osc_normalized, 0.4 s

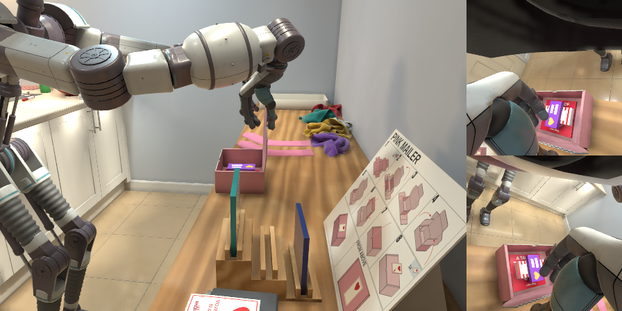R 856 -82 237, 21 12 -97, -79 61 -9, 47, tips 21 25 153, 30 92 154, 6 92 154. L 827 192 240, 22 -7 -97, 67 74 9, 52, tips 22 -21 153, 29 -94 155, 6 -93 154. Base. Camera 934 -1098 476, -15 94 -32, 99 16 -1

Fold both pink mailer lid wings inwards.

[0.000, 0.000, 0.000, 0.000, 0.000, 0.000, 0.22, 0.000, 0.000, 0.000, 0.000, 0.000, 0.000, 0.000, 0.000, 0.000, 0.013, 0.004, -0.004, 0.000, 0.000, 0.000, 0.34, 0.000, -0.033, -0.003, 0.003, 0.023, -0.004, 0.000, 0.011, 0.000, 0.000, 0.000, 0.000]
